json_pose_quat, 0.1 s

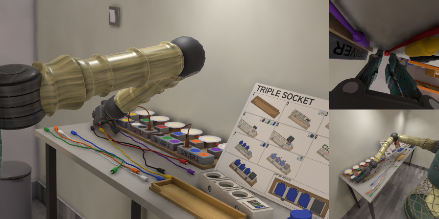R 935 4 872, 65 64 -41, -70 71 0, 18. Camera -924 -935 1422, 91 33 -24, 35 -94 4
{"arm": {"position": [0.935, 0.004, 0.872], "rotation": [0.503, -0.317, 0.777, 0.206], "gripper": 0.018}}

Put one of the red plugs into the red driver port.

{"arm": {"position": [0.935, 0.004, 0.870], "rotation": [0.504, -0.317, 0.777, 0.206]}}
